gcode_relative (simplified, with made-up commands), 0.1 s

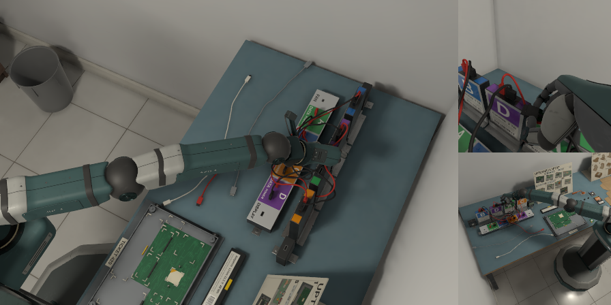R 650 -620 148, 50 6 -86, 13 -99 0, 10, tips 17 29 106, 18 63 108, 6 44 67. Base. Camera 8 -760 1431, 36 26 -89, 46 -88 -7

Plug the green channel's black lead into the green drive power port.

G91 G1 X2.3 Y-2.2 Z-0.8 A0.3 B-2.1 C-1.8 S7.8
